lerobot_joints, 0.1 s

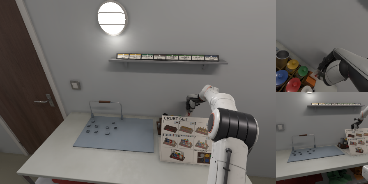R joints 19 40 69 13 40 -47, 832 -193 182, 6 -2 -100, 100 4 6, 0, tips 21 56 176, 33 74 178, 9 75 178, -15 61 79, -31 60 72. Torso joints 572. Base. Camera 33 163 785, 87 7 -49, 8 -100 0
{"j1.pos": 19.1, "j2.pos": 39.7, "j3.pos": 68.9, "j4.pos": 12.8, "j5.pos": 40.2, "j6.pos": -47.0, "grip.pos": 0, "thumb_x.pos": 20.9, "thumb_y.pos": 55.5, "thumb_z.pos": 175.9, "index_x.pos": 33.2, "index_y.pos": 74.4, "index_z.pos": 177.8, "middle_x.pos": 8.8, "middle_y.pos": 74.5, "middle_z.pos": 177.7, "ring_x.pos": -14.7, "ring_y.pos": 61.2, "ring_z.pos": 79.5, "little_x.pos": -31.4, "little_y.pos": 59.9, "little_z.pos": 72.4, "t1.pos": 571.9, "forward.pos": 0.0, "left.pos": 0.0, "turn_left.pos": 0.0}

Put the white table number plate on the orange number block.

{"j1.pos": 19.0, "j2.pos": 39.5, "j3.pos": 69.5, "j4.pos": 12.9, "j5.pos": 39.3, "j6.pos": -46.6, "grip.pos": 0, "thumb_x.pos": 22.1, "thumb_y.pos": 73.3, "thumb_z.pos": 169.8, "index_x.pos": 31.2, "index_y.pos": 66.2, "index_z.pos": 174.7, "middle_x.pos": 8.0, "middle_y.pos": 65.7, "middle_z.pos": 173.6, "ring_x.pos": -15.1, "ring_y.pos": 61.7, "ring_z.pos": 79.0, "little_x.pos": -30.7, "little_y.pos": 59.8, "little_z.pos": 72.4, "t1.pos": 571.9, "forward.pos": 0.1, "left.pos": -0.2, "turn_left.pos": 0.0}
